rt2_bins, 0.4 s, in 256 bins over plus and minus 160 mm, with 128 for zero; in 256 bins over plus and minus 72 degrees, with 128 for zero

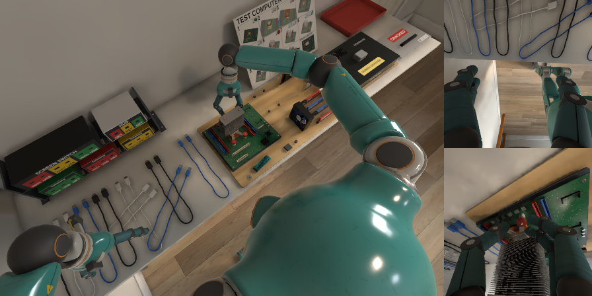R 551 -136 69, -21 20 -96, -45 -89 -8, 27, tips 0 -23 146, 12 23 146, -12 19 147. L 303 384 218, 0 0 -100, 0 -100 0, 126, tips 0 75 145, 12 -74 147, -12 -74 147. Base. Camera 133 149 795, 38 -21 -90, -58 -81 -5

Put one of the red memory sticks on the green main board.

0 134 106 149 127 126 147 229 128 132 128 128 125 128 128 124 128 128 128 128 128 128 128 0 128 128 128 128 128 128 128 128 128 128 128 128
